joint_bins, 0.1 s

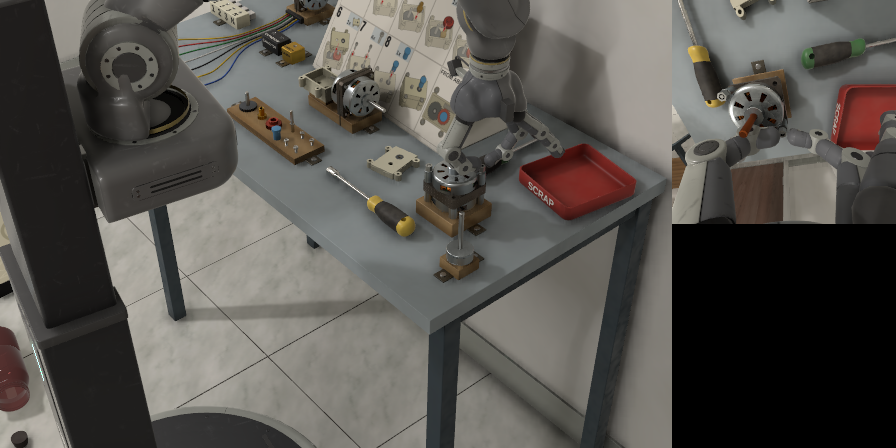R joints 19 44 15 108 -30 36 4, 576 -58 101, 0 0 -100, 100 -6 0, 8, tips 0 -17 158, 30 122 159, 0 14 160, -30 121 160. Torso joints 858. Camera -217 -1133 1046, 34 70 -62, 88 -47 -4

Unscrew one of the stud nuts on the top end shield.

128 128 128 128 128 128 128 14 128 128 128 128 128 128 128 128 128 128 128 128 128
